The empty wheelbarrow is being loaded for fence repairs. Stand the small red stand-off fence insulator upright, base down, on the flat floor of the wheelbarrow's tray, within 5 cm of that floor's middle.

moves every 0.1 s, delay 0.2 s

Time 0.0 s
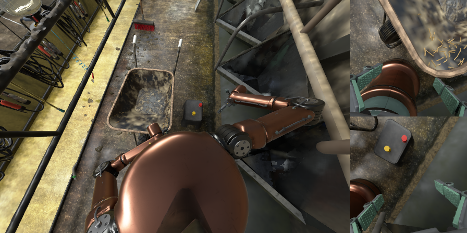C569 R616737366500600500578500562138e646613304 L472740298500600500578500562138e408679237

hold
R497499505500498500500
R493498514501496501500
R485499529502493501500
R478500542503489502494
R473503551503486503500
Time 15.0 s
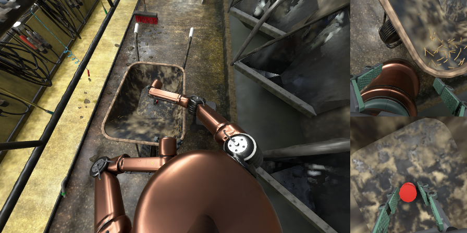C569 R458746390483598505528500596055e538658333 L497690267500600500578500562138e418657243

R500478499500500500540
R501460500500500500540
R502448498500500500540e522486516
R504440497e525483518
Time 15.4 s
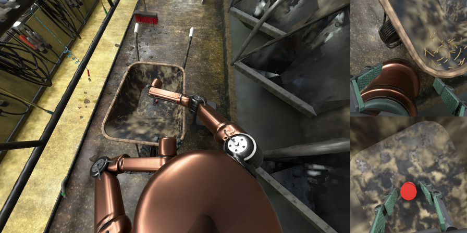C569 R459742389483598505528500596074e540658334 L497690267500600500578500562138e418657243

R506437495
R508437494
R510438492
R512443491
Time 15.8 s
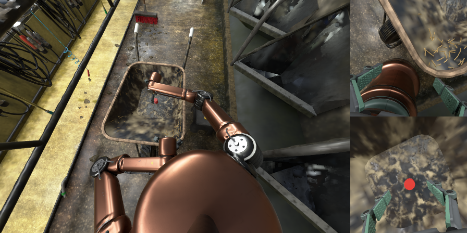C569 R460722388483598506528499596109e548653339 L497690267500600500578500562138e418657243

R512450491
R511462493
R508473494
R505484496
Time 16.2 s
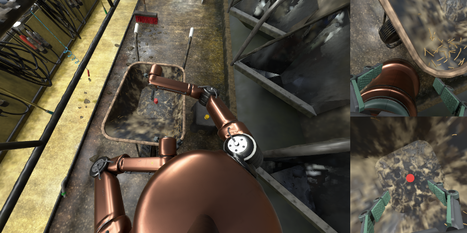C569 R463706386483598506528499596110e555648343 L497690267500600500578500562138e418657243

hold
hold
hold
hold
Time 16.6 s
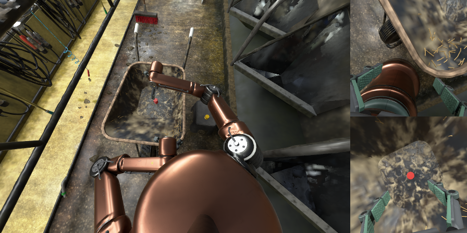C569 R466699384483598505528500596110e558646345 L497690267500600500578500562138e418657243

hold
hold
hold
hold
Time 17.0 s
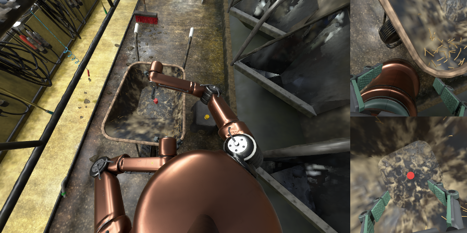C569 R465698384483598505528500596110e558646345 L497690267500600500578500562138e418657243

hold
hold
hold
hold
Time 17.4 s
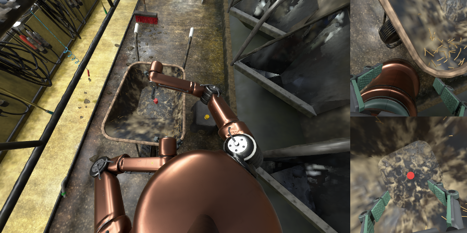C569 R465699384483598505528500596110e558646345 L497690267500600500578500562138e418657243

hold
hold
hold
hold
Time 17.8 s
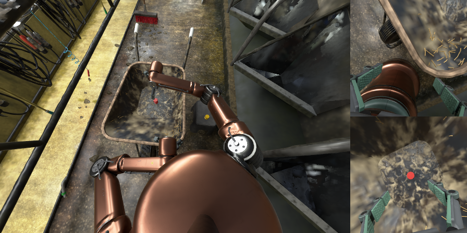C569 R465699384483598505528500596110e558646345 L497690267500600500578500562138e418657243

hold
hold
hold
hold
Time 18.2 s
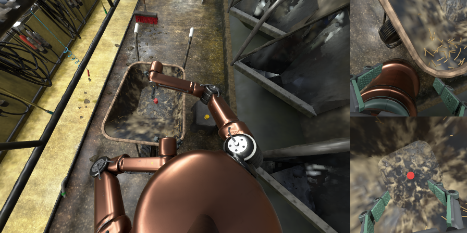C569 R465699384483598505528500596110e558646345 L497690267500600500578500562138e418657243

done
